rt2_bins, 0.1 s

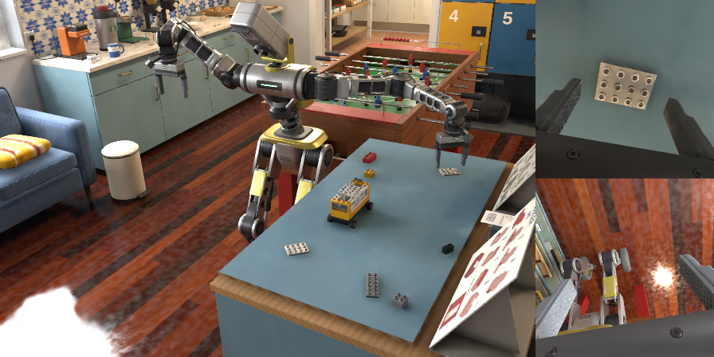R 377 -273 1141, 0 0 -100, 0 -100 0, 110. L -11 705 872, 0 0 -100, 59 -81 -1, 88. Base. Camera 1840 1106 1743, -75 -49 -45, -53 85 -5

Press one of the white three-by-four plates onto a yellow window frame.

0 128 128 128 128 128 128 0 128 128 120 128 128 128 52 128 128 128
